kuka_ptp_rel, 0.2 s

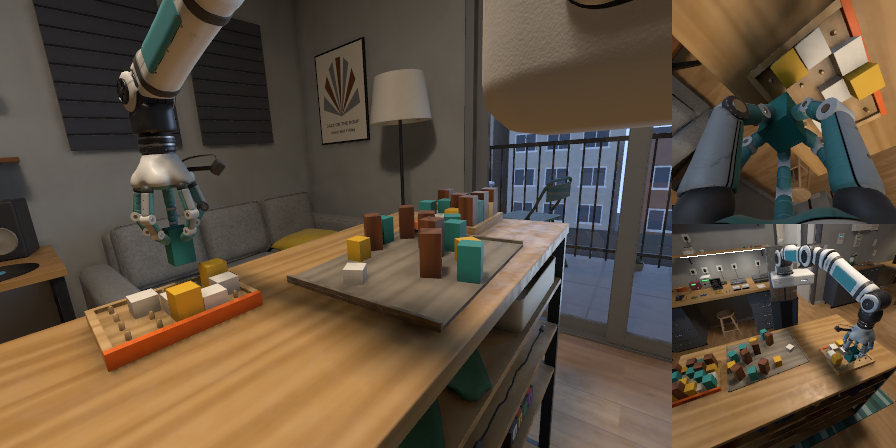R joints -16 76 34 0 69 -83, 784 206 134, 2 0 -100, -16 99 0, 39, tips 0 -29 146, 26 -9 145, 16 22 145, -16 22 145, -25 -8 145. Torso joints 830. Base. Camera 122 285 257, 81 -55 -22, -58 -81 -8

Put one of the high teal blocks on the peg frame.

PTP_REL {A1 0.01, A2 1.39, A3 -0.74, A4 0.00, A5 -0.66, A6 0.00}
GRIP(24.6)
